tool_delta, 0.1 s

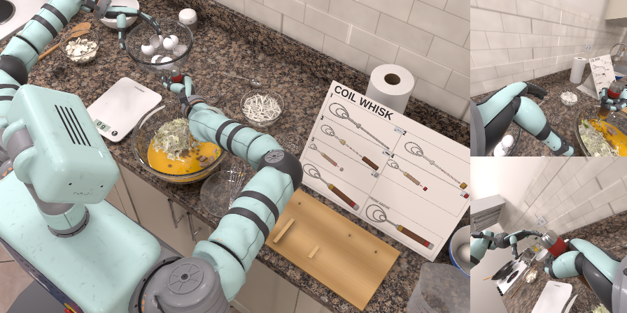R -214 954 923, -92 12 37, 37 2 93, 0, tips 18 50 94, 19 33 59, 5 31 55. L -274 927 1055, 41 68 -60, -83 0 -56, 81, tips 13 15 101, 17 -93 102, 4 -94 103. Base. Camera 1197, -2 81 58, 100 2 0

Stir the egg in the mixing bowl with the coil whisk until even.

R504496532499500499500t503511493i500499496m500504496 L500500500500500500500t501499500m500500500 B500500500
